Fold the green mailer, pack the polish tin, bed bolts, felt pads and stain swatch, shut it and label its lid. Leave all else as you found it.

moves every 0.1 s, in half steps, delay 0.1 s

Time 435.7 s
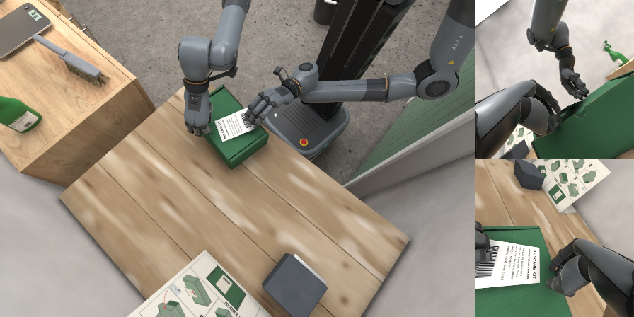C570 R472664336504599516478517404011t516534623i525562625m506560625r486561621e502624435 L506665342439557446542582539004t518459621i525438624m506438624r486438621e631642357

L499508490t498504503
L497498490t498502502i500503500m500505500r500505500
L497492493t498507501i500504500m500505500r500505500
Lm500505500r500505500
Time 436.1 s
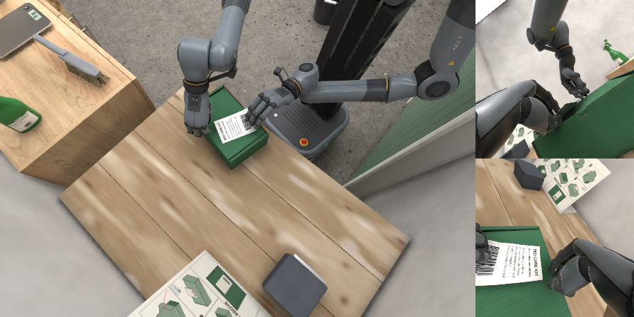C570 R472664335504599516478517404009t516534623i525559625m506560625r486561621e502624435 L506665341440558446543581539001t517460623i525441624m506443625r487443621e632642357

Lt500504500i500504500m500504500r500504500
R502508500 L498500500i500504500
L498500500
R500510500 Lt501498500i500500499r500504500
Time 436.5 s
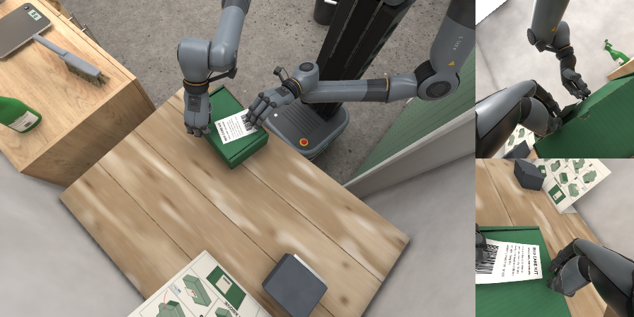C570 R472664335504599516478517404009t516534623i525559625m506560625r486561621e502624435 L506664340439558445543582539001t517465623i524446624m506448625r487448621e632642357

Ri501509501 Lt501494499i500501499m500502499
Lt501490497i500503498m500503498
hold
Lt501491497i500505498m500503498r500501500
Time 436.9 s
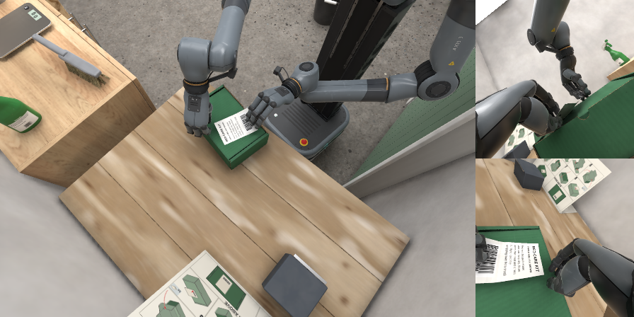C570 R472664335504599516478517404010t516534623i525560624m506560624r486561621e502624435 L506664340439558445543582539000t517462623i524447624m506449624r487451621e632642357

Ri501508502 Lr500503499
Rm500501500 Lt501492498
Lm500503499
L498502498r500501499
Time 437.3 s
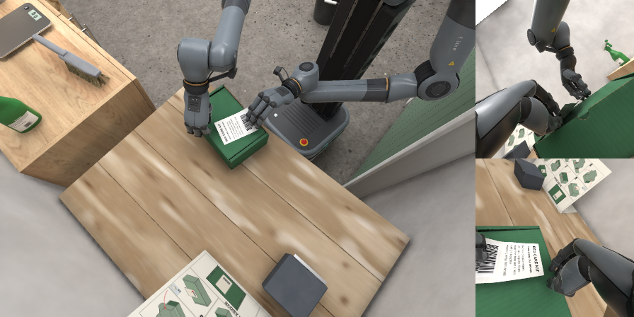C570 R472664336504599517478517404010t516534623i525560624m506560624r486561621e502624435 L506664340439558445543582539000t517462623i524447623m506449624r487453621e632642357

Ri501508503
Lm500504499
L498504498
hold
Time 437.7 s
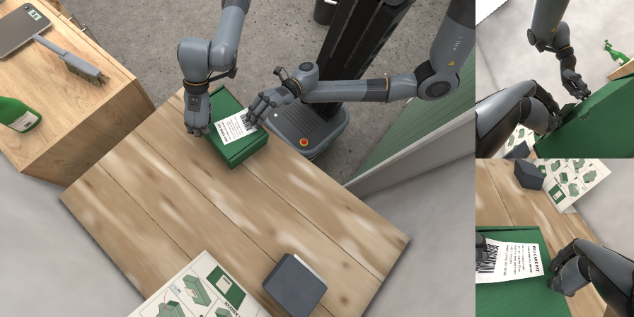C570 R472664336504599516478517404010t516534623i525560625m506560624r486561621e502624435 L506664340439558445543582539000t517462623i524447624m506449624r487453620e632642357

hold
R495490509500498500500 L498494498
R487458522502492500500 L498484498i500505498r500499500
R475450545502484500500i500501500 L498476500
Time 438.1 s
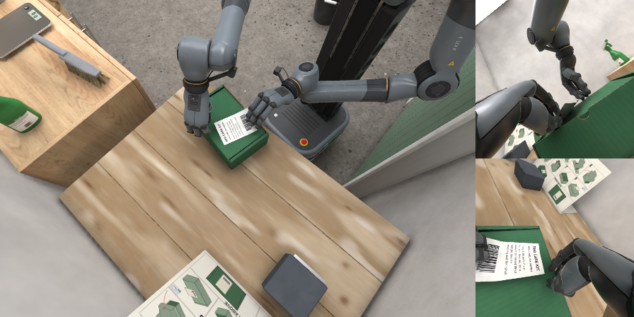C570 R472663336504599516479517404012t516534623i525565626m506560624r486561621e502625436 L506664340439558445543582539000t517462623i524447623m506450625r487453620e632642357

R466466570500476500500i499494498 L500474502
R462484585500470498500i499493498 L491464505496498497500
R457490587500466498500 L475450508491494495500
R450494580500466500500 L460444512489488492500
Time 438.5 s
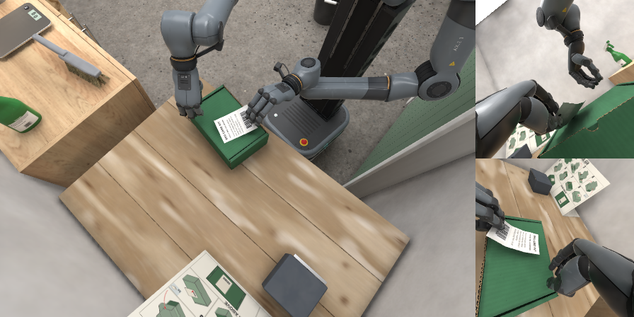C570 R465656350501598517495517402011t516534623i525562625m506560624r486561621e497625445 L505658340440558445543582539000t517461623i524447623m506450625r487452620e632643357

R445498577502468500500 L453448518489486490500
R448498567502474498500 L446456523489484490500e423512529
R460498551500480498500 L443466528489482490500e412504524
R476498529500488500500 L448474527491484493500e414496510
